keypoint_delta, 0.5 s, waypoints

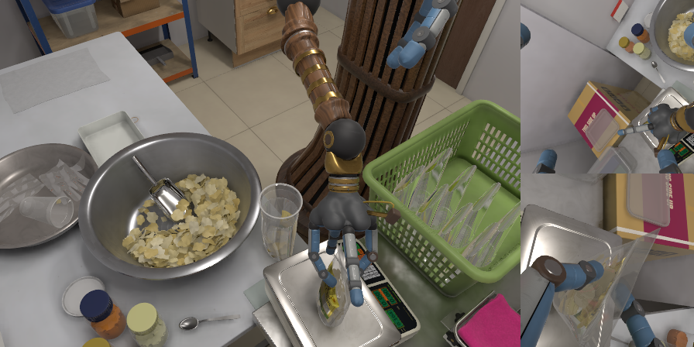R 163 772 371, 0 71 -70, -100 0 1, 18, tips 0 -19 179, 142 0 162, 0 19 179, -146 0 157. L 132 272 503, -68 67 -30, -35 6 93, 195, tips 0 110 179, 110 0 179, 0 -110 179, -110 0 179. Camera 1838, 0 76 64, 100 0 0

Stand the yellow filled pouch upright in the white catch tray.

R499500500482500500519500500t500511499i505500496m500489499r500500500 L499500500500500501500500501
